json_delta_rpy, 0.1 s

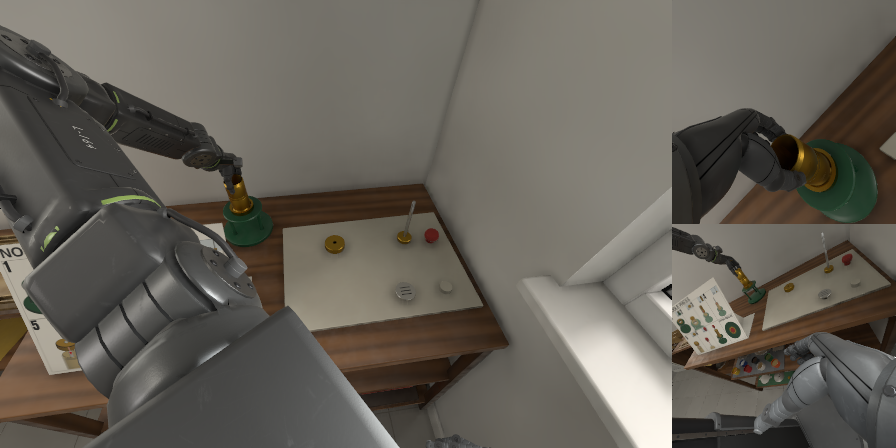R 204 -28 1015, -79 44 -42, 60 70 -39, 81, tips 13 -10 103, 18 89 104, 3 89 105, -11 90 102, -24 88 86. L 277 709 1008, 0 0 -100, -64 -77 0, 45, tips 14 -10 105, 18 -67 105, 3 -67 106, -11 -61 102, -23 -63 92. Base. Head 50 47. Camera 102 62 1501, 43 52 -73, 77 -64 0

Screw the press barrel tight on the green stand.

{"left": {"rotation": {"roll": 0.0, "pitch": 0.0, "yaw": 0.4}, "grip": 0.38, "thumb": {"thumb_x": 1.3, "thumb_y": 11.7, "thumb_z": 2.0}, "index": {"index_x": -0.1, "index_y": -6.1, "index_z": 1.0}, "middle": {"middle_x": -0.9, "middle_y": -4.5, "middle_z": 1.0}}}
